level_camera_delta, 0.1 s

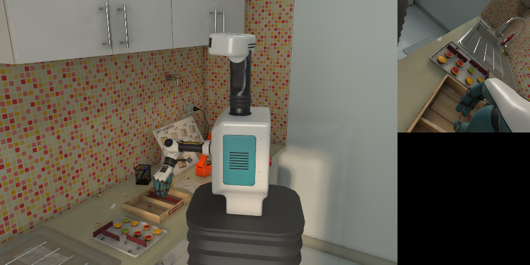R -184 773 1517, -6 100 -7, -53 -9 -84, 12, tips 15 33 125, 24 60 125, 7 61 126, -10 40 66, -21 39 59. Base. Camera 860, -1 29 96, 100 2 0

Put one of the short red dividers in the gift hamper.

R478492449500500499501t500500500i500500500m500500500l500500500 B500500500
